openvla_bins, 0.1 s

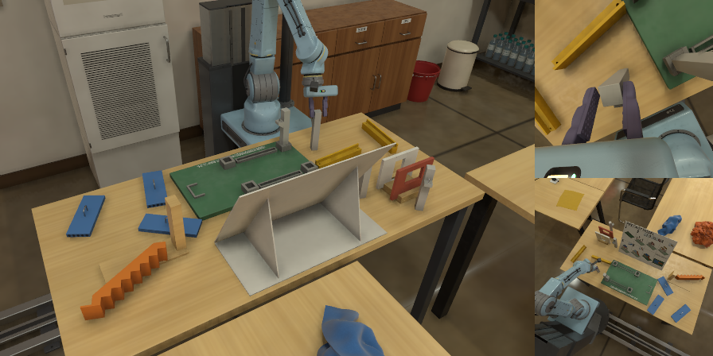R 151 -211 1407, 5 98 19, -99 8 -14, 31. Base. Camera 809, 2 -80 -60

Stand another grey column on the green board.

128 128 128 128 128 128 111 128 128 128
